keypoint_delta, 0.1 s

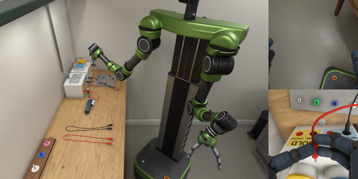R -368 805 1538, -18 97 15, -1 15 -99, 0, tips 0 -6 125, 12 9 132, -12 11 133. L 375 808 525, -11 85 -52, -88 16 44, 126, tips 0 75 145, 12 -74 147, -12 -74 147. Base. Camera 961, 2 58 82, 100 -3 0

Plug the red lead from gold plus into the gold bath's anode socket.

R498552547520505488522503488t500518486i500479483m500476482 L500500500 B500500500
